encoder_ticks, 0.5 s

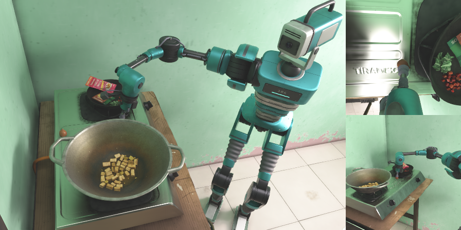R joints 133 91 -106 81 -101 82 26, 380 -551 889, 9 -21 -97, -58 -81 12, 0. Torso joints 384. Camera 1133 -103 1633, -74 -23 -63, -38 92 11
3559,3084,838,2970,897,2983,2339,0,384

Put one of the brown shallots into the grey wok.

3540,3078,827,2960,905,2953,2341,0,384
